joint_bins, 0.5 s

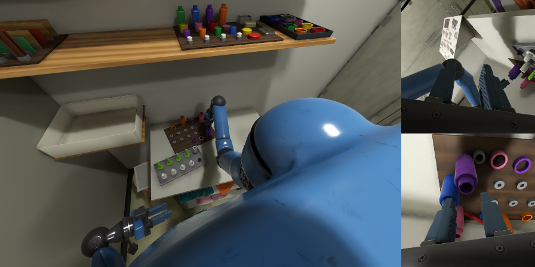R joints 34 25 87 9 -100 -35, 550 -487 940, 26 2 -97, -6 100 0, 37. L joints 0 -24 132 72 -106 -44, 241 10 1021, -17 -92 -36, 87 3 -50, 36. Torso joints 720. Base. Head -38 52. Camera 89 -46 1638, 48 -38 -79, -62 -78 0

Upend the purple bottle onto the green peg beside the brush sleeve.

128 123 113 128 148 125 100 128 128 128 128 128 128 97 128 128 128 128 128 128
